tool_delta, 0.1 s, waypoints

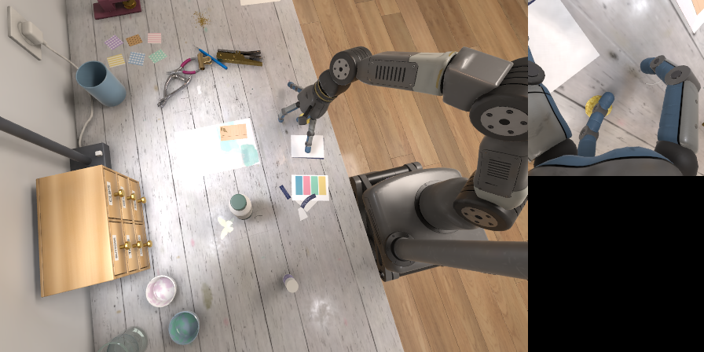R 101 672 321, -38 92 -8, -20 0 98, 126, tips 0 -102 102, 44 0 123, 0 100 104, -12 0 122. Camera 1447, 2 97 22, 100 -2 0

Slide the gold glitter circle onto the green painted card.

R491500499501499500500t500500500i500500500m500500500r487500504
